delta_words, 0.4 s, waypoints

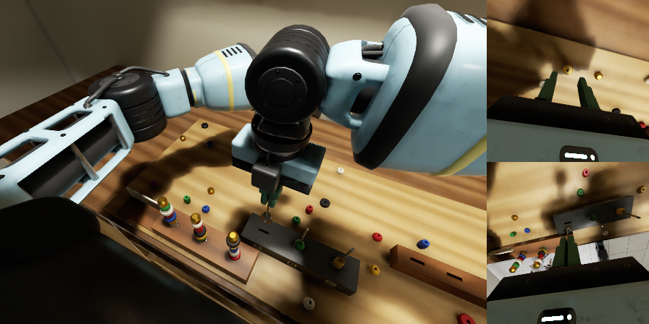R 44 298 193, 0 100 -1, 89 0 -46, 2. L 87 405 449, 0 100 0, 90 0 -44, 40. Base. Camera 1269, 0 74 68, 100 0 0

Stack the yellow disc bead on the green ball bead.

R right 1 down 12 tipaway 0 close 2 L down 1 tipaway 0 B500500500
